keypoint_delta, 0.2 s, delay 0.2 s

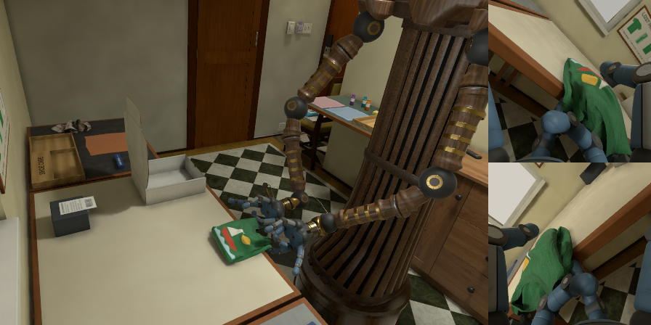R 82 808 1033, -84 8 -54, 6 100 4, 67, tips 0 -77 179, 146 0 157, 0 9 178, 26 0 113. L 161 807 901, -88 8 -47, -7 -100 -3, 67, tips 0 77 179, 146 0 157, 0 -10 179, 26 0 113. Base. Camera 1568, 4 47 88, 100 -9 0

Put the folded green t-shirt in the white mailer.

R498488497503521486512519498t500500500i499500501m500500500r500500499 L497487497491527511505516513t500500500i500500500m500500499r500500499 B500500500
